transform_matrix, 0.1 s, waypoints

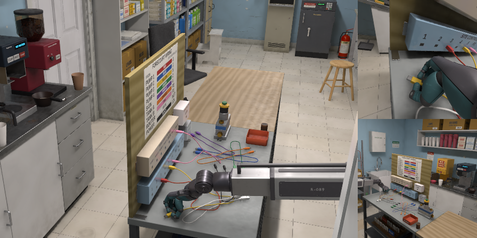R 772 38 1, 19 26 -95, 77 -64 -2, 0, tips 18 33 103, 19 62 103, 6 36 85, -9 31 76, -18 32 68. Base. Camera 385 1384 1028, 24 -89 -40, -96 -27 2
matrix: 0.610 0.770 0.187 0.772 0.725 -0.638 0.259 0.038 0.319 -0.023 -0.948 0.001; gripper: 0.000; thumb: 0.018 0.033 0.103; index: 0.019 0.062 0.103; middle: 0.006 0.036 0.085; ring: -0.009 0.031 0.076; little: -0.018 0.032 0.068
base: 0.000 0.000 0.000

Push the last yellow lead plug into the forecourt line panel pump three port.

matrix: 0.611 0.769 0.187 0.772 0.725 -0.638 0.259 0.038 0.319 -0.023 -0.948 -0.002; gripper: 0.006; thumb: 0.018 0.029 0.104; index: 0.018 0.066 0.105; middle: 0.006 0.036 0.087; ring: -0.009 0.031 0.078; little: -0.017 0.032 0.071
